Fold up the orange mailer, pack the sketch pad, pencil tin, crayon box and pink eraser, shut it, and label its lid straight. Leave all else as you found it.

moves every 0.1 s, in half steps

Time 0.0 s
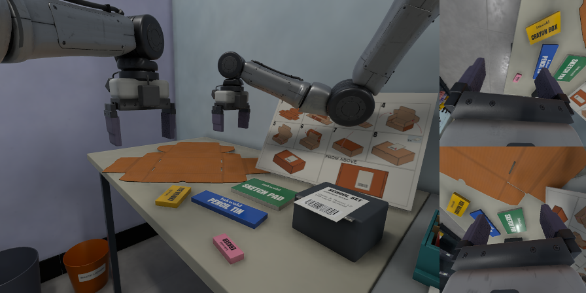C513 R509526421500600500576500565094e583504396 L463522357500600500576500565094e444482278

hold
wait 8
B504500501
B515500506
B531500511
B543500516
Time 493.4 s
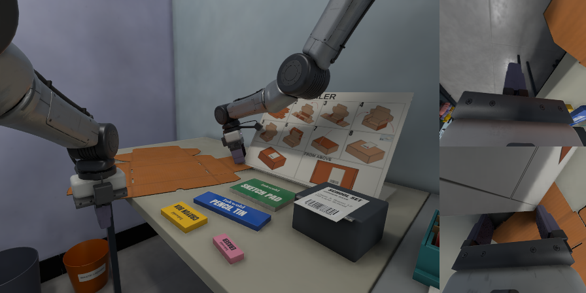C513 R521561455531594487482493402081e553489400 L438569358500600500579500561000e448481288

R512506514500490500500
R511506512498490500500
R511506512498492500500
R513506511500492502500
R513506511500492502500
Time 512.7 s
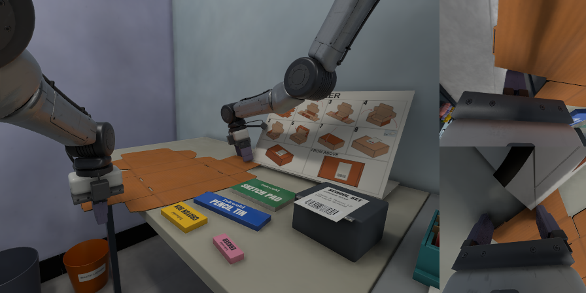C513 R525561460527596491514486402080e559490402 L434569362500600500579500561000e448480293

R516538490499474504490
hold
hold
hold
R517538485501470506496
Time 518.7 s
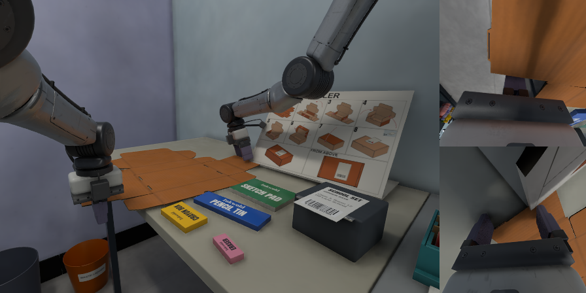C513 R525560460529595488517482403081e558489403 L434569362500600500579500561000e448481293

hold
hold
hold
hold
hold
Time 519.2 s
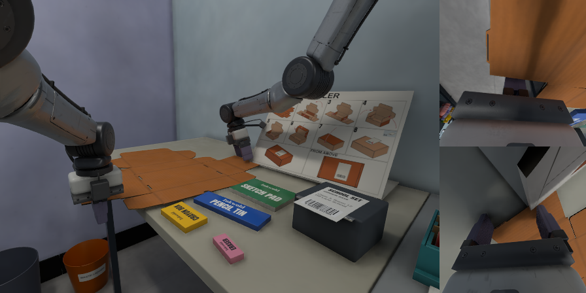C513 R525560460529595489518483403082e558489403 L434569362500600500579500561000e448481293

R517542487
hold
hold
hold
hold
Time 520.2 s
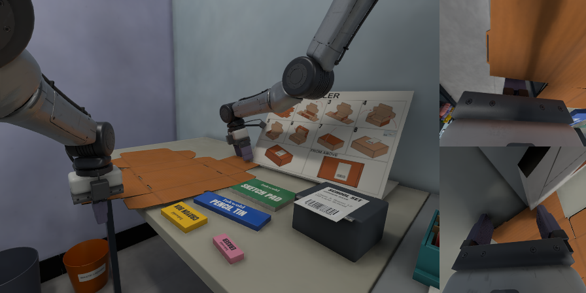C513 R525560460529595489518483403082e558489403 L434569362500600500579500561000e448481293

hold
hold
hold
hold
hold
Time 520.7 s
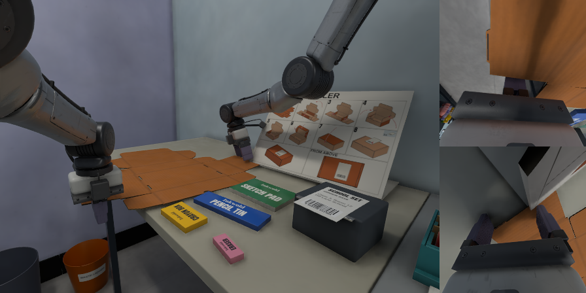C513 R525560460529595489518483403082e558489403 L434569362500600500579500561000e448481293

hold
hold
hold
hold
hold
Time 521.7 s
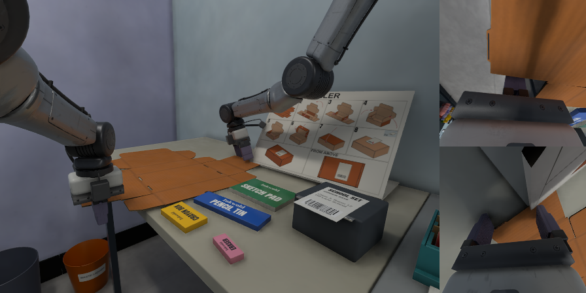C513 R525560460530595488518482403081e558489403 L435569361500600500579500561000e448481291

R518542489503462512500 L512502489
R518542489 L511502487
L512504489
R518542489503462512500 L511504487
L511504487
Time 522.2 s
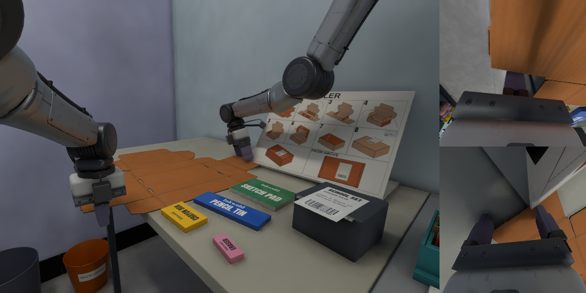C513 R525560460529595488520482404080e558490403 L437569359500600500579500561000e448481290

R518542491502462510500 L509502487
L509502487
L512502489
R518542491502462510504 L512502489
R520542491502464510490 L511502487
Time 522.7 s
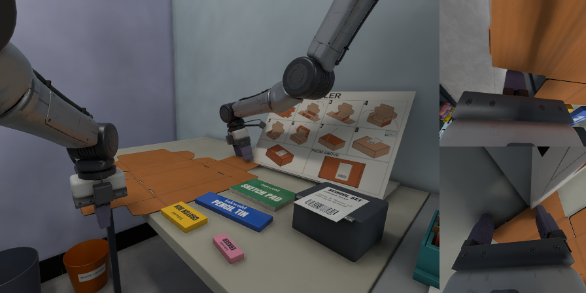C513 R525560460529595489522482404080e558490403 L438569358500600500579500561000e448481288

L512502489
L512504489
R519542493502464510492 L512504489
L510502489
R518542491 L512502489
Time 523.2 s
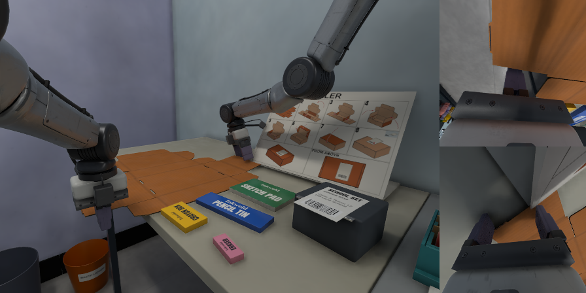C513 R525560460529595488522481404079e559490403 L439569356500600500579500561000e449481286

L512502489
L509502487
R517542494502464510500 L510502489
L510502489
L510502489
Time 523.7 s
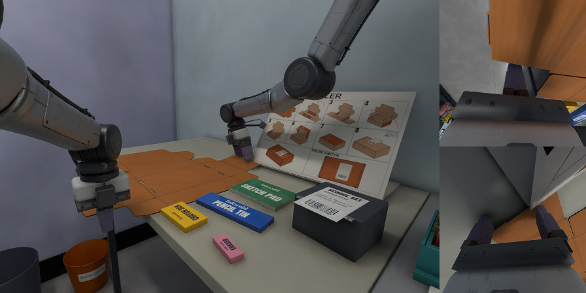C513 R525560460528595489524482404081e559490403 L441569355500600500579500561000e449481284

L509502487
R518542491502464510500 L512502489
L512502489
L512502489
L510502489
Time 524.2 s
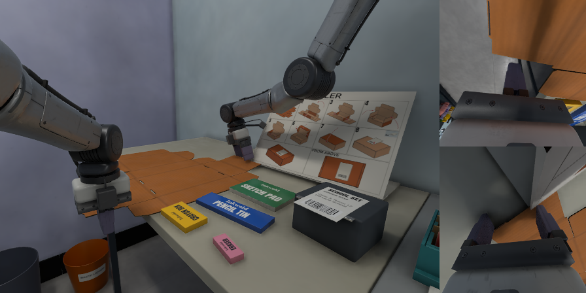C513 R525560460528595488523481405080e559490403 L442569353500600500579500561000e449481283

R516542492505462511500 L510502489
L509502487
R516542492 L512502489
R517542494502462510500 L512502489
L512502489
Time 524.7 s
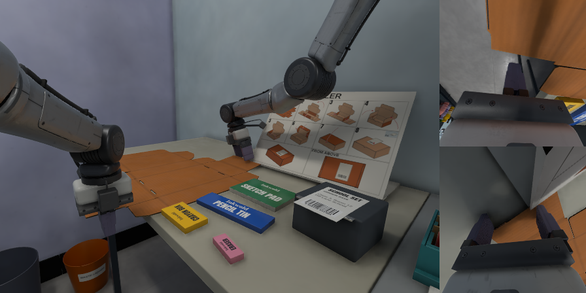C513 R525560460528595489525482405081e559490402 L444569351500600500579500561000e450481281

L510502489
L510502489
L509502487
R519542493503462512500 L510502489
L510502489
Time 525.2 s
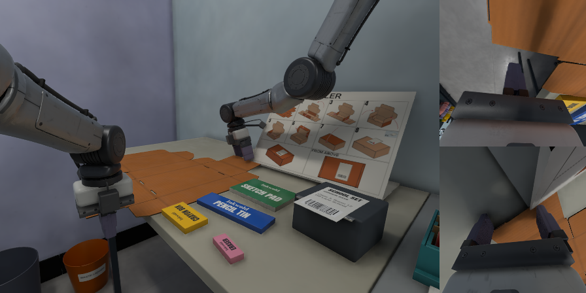C513 R525560460528595489525482405081e559490403 L445569350500600500579500561000e450480279

L512502489
L512502489
R516544492505462511500 L512502489
R517542494 L512502491
R519542493505462511500 L508502492
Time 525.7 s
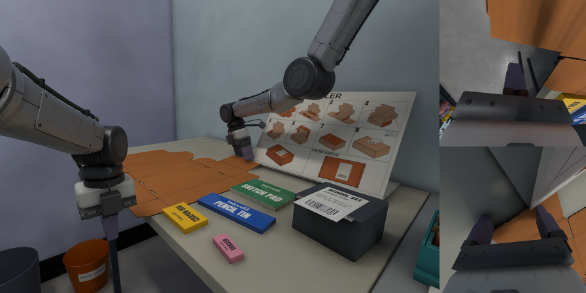C513 R525560460528595489526481405081e559490403 L446569348500600500579500561000e450480278

hold
hold
hold
hold
R517542494
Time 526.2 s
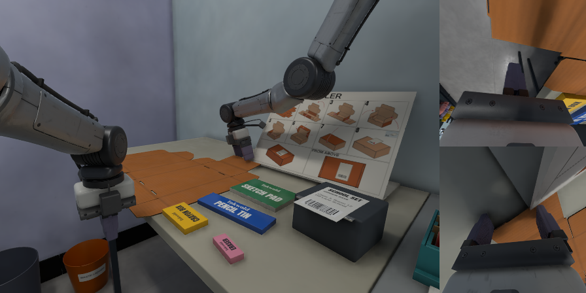C513 R525560460529595489526481405081e559490403 L446569348500600500579500561000e450480277

hold
hold
hold
hold
hold
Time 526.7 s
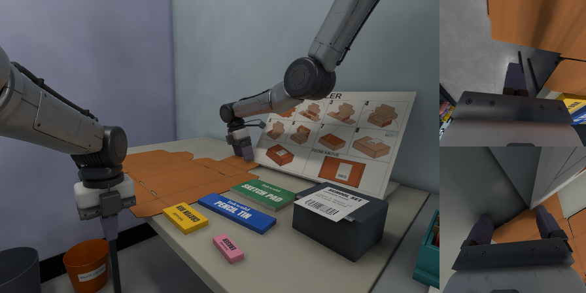C513 R525560460528595489526482405081e559490403 L446569348500600500579500561000e450480278

L507502494
L509504494
L511504493
L509502494
hold
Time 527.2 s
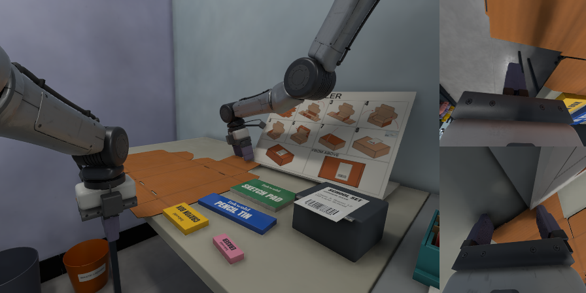C513 R525560460528595490526482405081e559490403 L447569348500600500579500561000e450480277

hold
R519542493
hold
hold
hold
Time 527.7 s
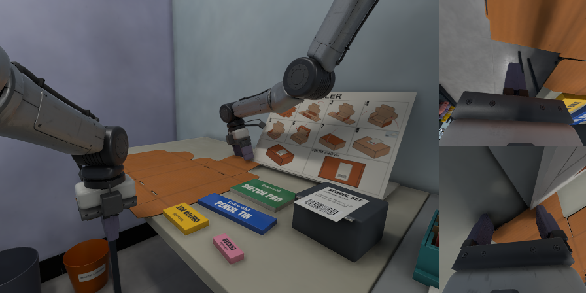C513 R525560460528595489526481405081e559490403 L447569348500600500579500561000e450480277

hold
hold
hold
hold
hold
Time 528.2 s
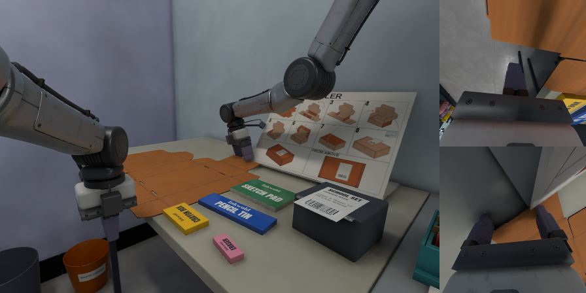C513 R525560460528595489526482405081e559490403 L447569348500600500579500561000e450480277

hold
hold
hold
hold
hold
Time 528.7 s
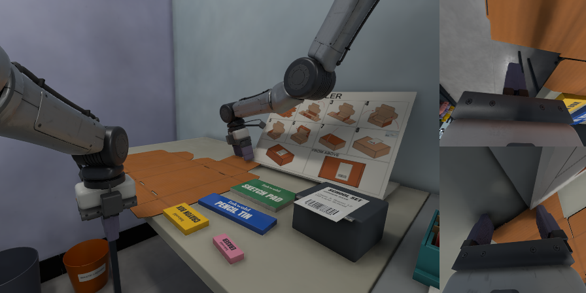C513 R525560460528595490527482405082e559490403 L447569348500600500579500561000e450480277

R517542494505462511500
hold
hold
R516542492
hold
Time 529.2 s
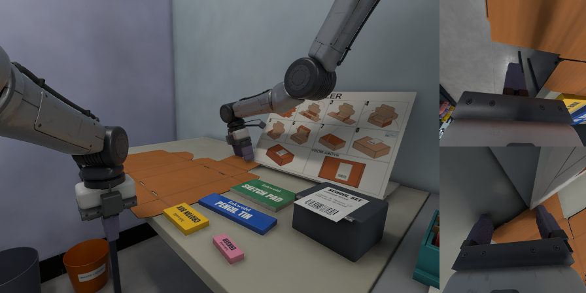C513 R525560460528595490527482405082e559490402 L447569348500600500579500561000e450480277

R516540492503462512500
hold
hold
hold
hold
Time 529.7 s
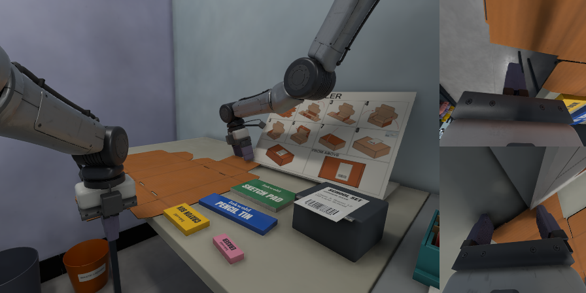C513 R525560459529595489527481406082e559490402 L447569348500600500579500561000e450480277

R517540494
R517540494505462513500
hold
hold
R517540494505462513500
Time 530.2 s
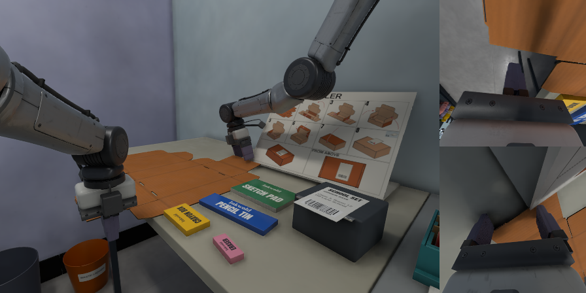C513 R525560459529595489528481406081e559490403 L447569348500600500579500561000e450480277

hold
hold
R515540494
R515540494505462513500
hold
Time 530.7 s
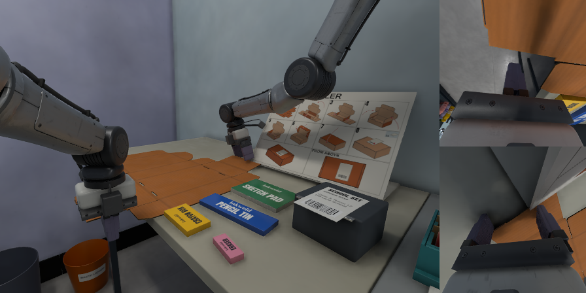C513 R524560459529595489529481406082e559490402 L447569348500600500579500561000e450480277

hold
hold
hold
R517540494
R517538494505462513500
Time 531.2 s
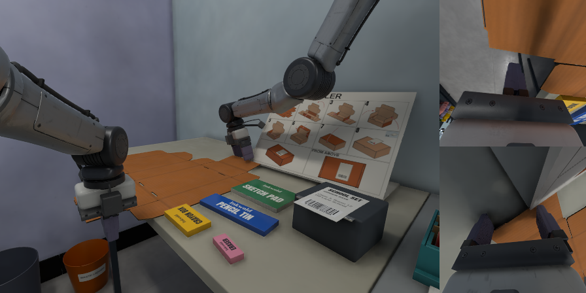C513 R524560459529595488529480406081e559490402 L447569348500600500579500561000e450480277

hold
hold
hold
hold
hold
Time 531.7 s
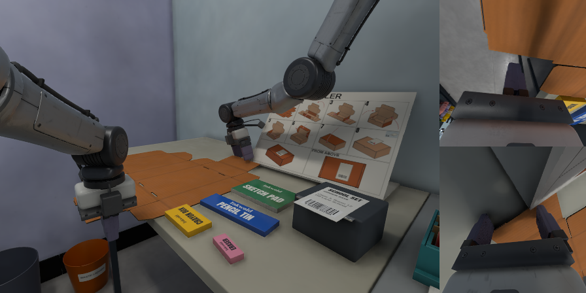C513 R524560459529595489529480407081e559490402 L447569348500600500579500561000e450480277

hold
hold
hold
hold
hold
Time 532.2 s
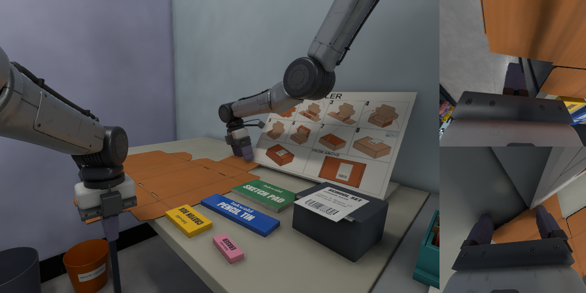C513 R524560459529595488530480407081e559490402 L447569348500600500579500561000e450480277

hold
hold
R518538498
hold
hold
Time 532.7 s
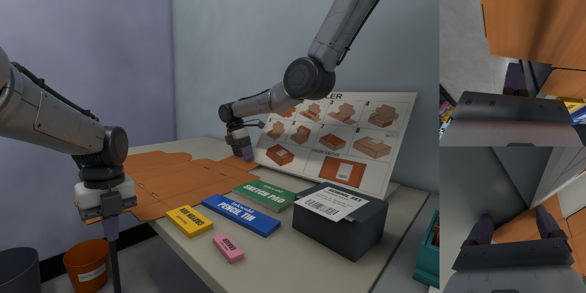C513 R524560459529595489530480407081e559490402 L447569348500600500579500561000e450480277

hold
hold
hold
hold
hold
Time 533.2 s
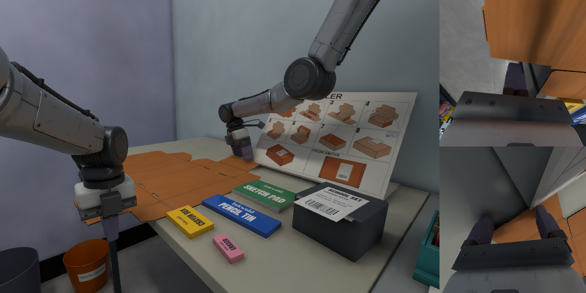C513 R524560458529595489531480407080e559490402 L447569348500600500579500561000e450480277

hold
L507502494
R518538499 L509504494
R518538499505466513500 L509504494
L509502496
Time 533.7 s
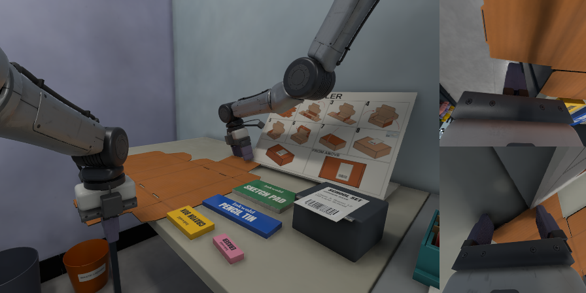C513 R524560458529595488531479407080e559490402 L447569347500600500579500561000e451480277

R518538499507466513500 L507500496
L509502494
hold
R519538501
L507502496
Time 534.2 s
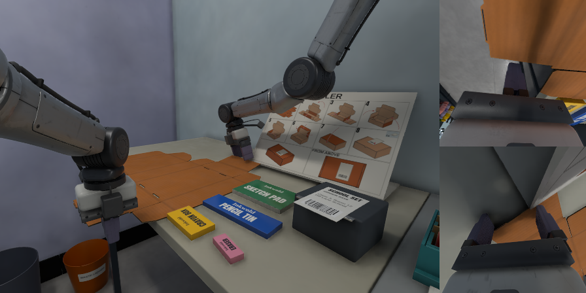C513 R524560458529595489531479407080e559490403 L447569347500600500579500561000e451480276

hold
R517538502507466513500 L509502494
hold
L509502496
R517540502508466515504 L507502496
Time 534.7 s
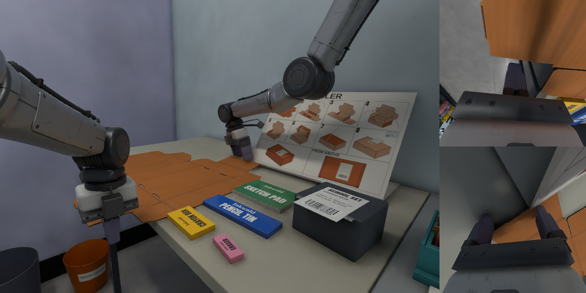C513 R524560458529595489532479407080e559490403 L448569346500600500579500561000e451480276

R517540502508466515490 L509502494
hold
hold
R519538503508464515494 L507502496
R519538501 L509502494
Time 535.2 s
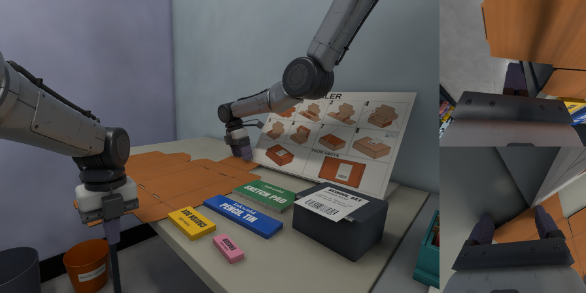C513 R523560459529595489532479408077e558490403 L448569345500600500579500561000e451480275

L511502493
hold
R517538504 L507502496
L507502496
R517538504508466515500 L509502494
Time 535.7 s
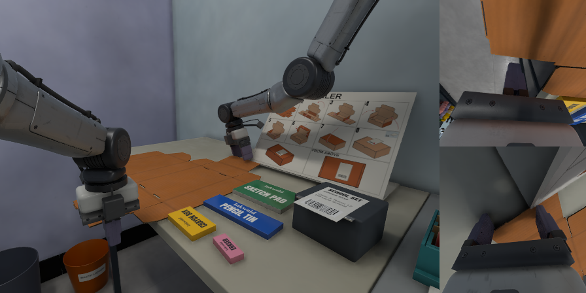C513 R523560459529595489533479408079e558490403 L449569344500600500579500561000e451480275

R517538504508466515504
L507502496
R517538504508466515500 L507502496
L509502496
hold
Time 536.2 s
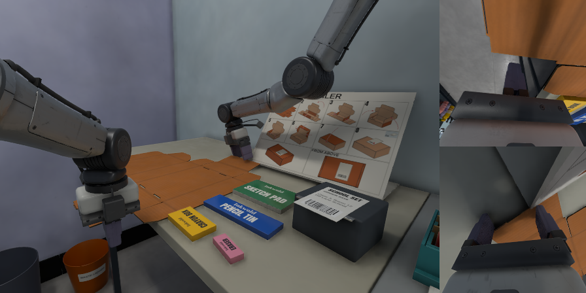C513 R523560459529595489533479408079e558489403 L450569344500600500579500561000e451480274

R516540506 L508502498
R516540506508464515500 L507502496
hold
L507500496
hold
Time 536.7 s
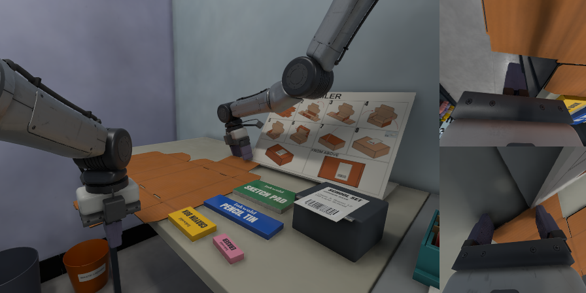C513 R523560459529595489534479408079e558489404 L450569343500600500579500561000e451480273

L509502496
R516540506
L509502496
R516540506508464516500
hold
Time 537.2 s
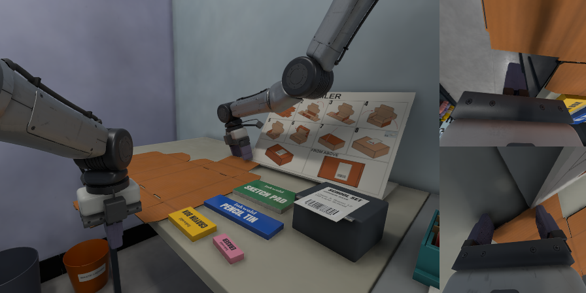C513 R523560459529595489534479408079e558489404 L451569343500600500579500561000e451480273

L506502499
hold
hold
hold
hold
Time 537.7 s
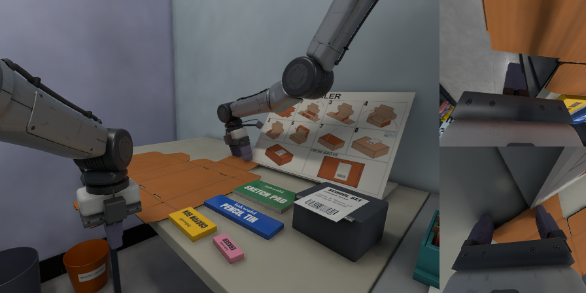C513 R523560459529595489534479408079e558489404 L451569343500600500579500561000e451480273

hold
hold
hold
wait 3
L508502500
hold
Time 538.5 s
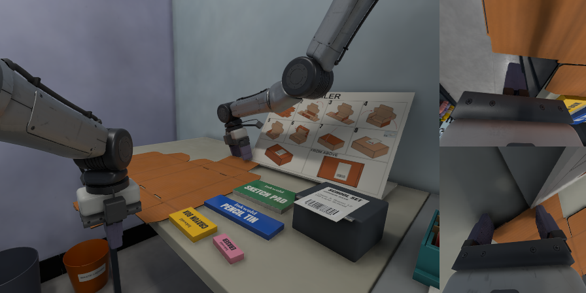C513 R523560459529595489535479409079e558489404 L451569343500600500579500561000e452480273

hold
L506502499
hold
hold
hold
hold
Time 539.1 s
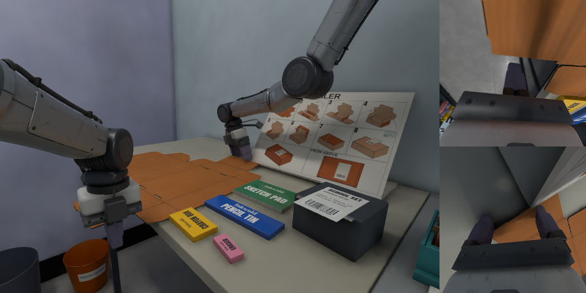C513 R522560459528595490535480409079e558489404 L451569343500600500579500561000e452480273

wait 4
R519538503507468513500
hold
hold
hold
L504502501
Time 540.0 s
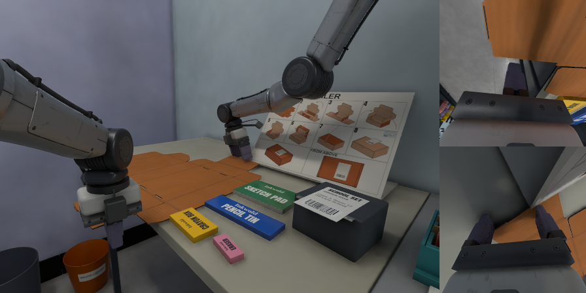C513 R522560459528595490535480409079e558489404 L451569343500600500579500561000e452480273

R521538501
L503502503
R518538499505466513500 L503502503
L503502503
R518538498 L503502503
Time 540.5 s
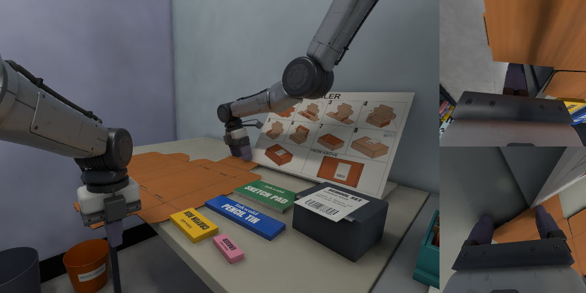C513 R522560460528595490536480409079e558489404 L450569344500600500579500561000e451480274

L502502501
R517536496505466513500 L502502501
L502502500
R517536496 L502502500
R517536494505466513500 L502502500
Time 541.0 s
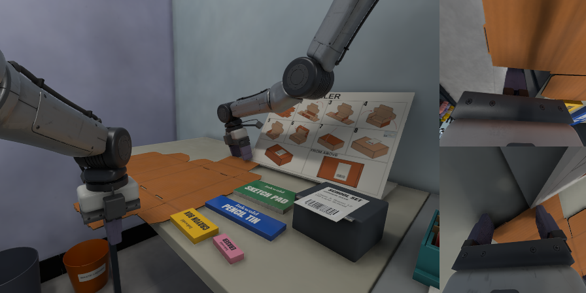C513 R522560459528595491537480409079e558490403 L449569345500600500579500561000e451480275

R517536494505466513500 L502502500
L502502500
R517536494 L502502501
R517536494503466514500 L500502502
R515536492503464514490 L499502504
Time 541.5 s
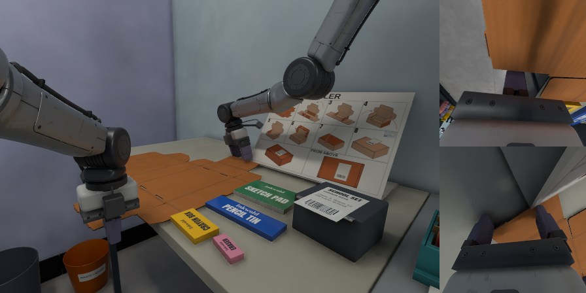C513 R523560459528596491537481409080e559490403 L448569346500600500579500561000e451481276

R515536492 L499500504
L497500505
R514536490 L497500505
R514538488504462516495 L496500507
hold
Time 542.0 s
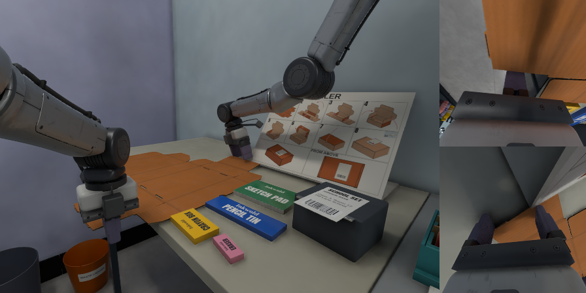C513 R523560459529595492537481409078e558490403 L448569347500600500579500561000e451481277

hold
hold
hold
hold
hold
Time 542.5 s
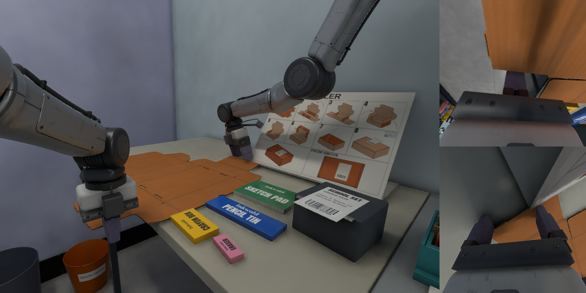C513 R523560459529595492537481409081e559490402 L448569347500600500579500561000e451481277

R512538491501462514500
hold
hold
hold
hold
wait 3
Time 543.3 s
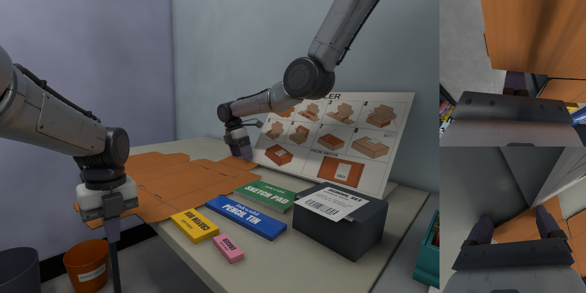C513 R523560459529595492537481409081e559490402 L447569347500600500579500561000e451481277

hold
hold
hold
hold
hold
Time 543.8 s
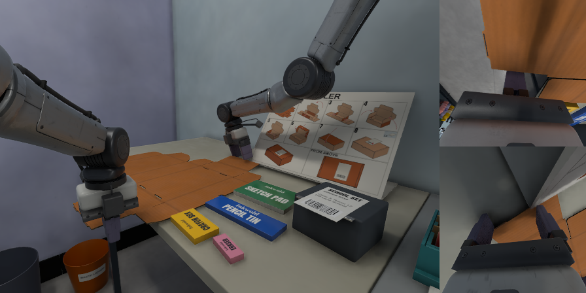C513 R523560459529595492537481409081e558490403 L447569347500600500579500561000e451481277

hold
hold
hold
hold
hold
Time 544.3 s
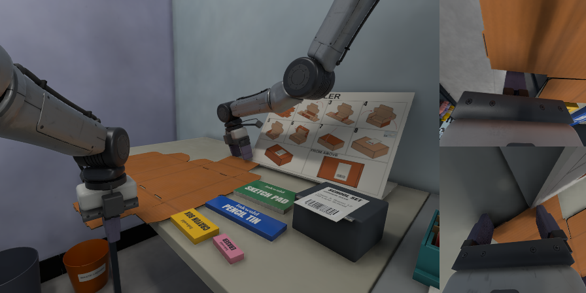C513 R523560459529595492537481409081e559490402 L447569347500600500579500561000e451481277

hold
hold
hold
hold
hold
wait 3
